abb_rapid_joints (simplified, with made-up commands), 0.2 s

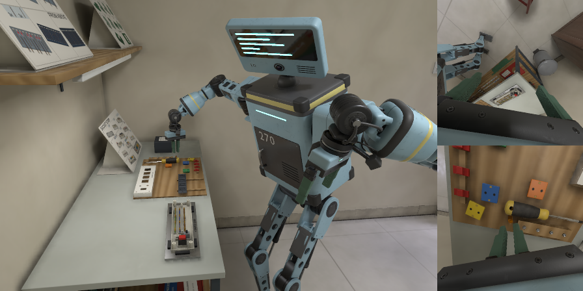R joints 76 103 -92 90 -81 56 -107, 241 -683 74, 0 0 -100, 100 2 0, 14. L joints 9 94 34 119 116 -99 -44, 341 401 363, 5 -25 -97, 98 18 0, 110. Torso joints 466. Base. Camera 881 819 715, -49 -79 -35, -85 52 2
T_ROB_R: MoveAbsJ [76.1,103.3,-92.1,89.8,-80.8,56.0,-107.5], v10, fine, tool0;
T_ROB_R: g_MoveTo 13.8;
T_ROB_L: MoveAbsJ [9.3,93.5,33.5,118.7,115.8,-98.8,-44.2], v10, fine, tool0;
T_ROB_L: g_MoveTo 110.0;
Set_torso [465.5];
Set_base [0.0,0.0,0.0];

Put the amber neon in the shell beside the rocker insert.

T_ROB_R: MoveAbsJ [75.0,101.1,-93.9,87.5,-80.0,53.2,-109.2], v100, fine, tool0;
T_ROB_L: MoveAbsJ [9.2,93.6,33.5,118.7,115.9,-98.7,-44.2], v10, fine, tool0;
Set_base [0.1,0.1,0.0];
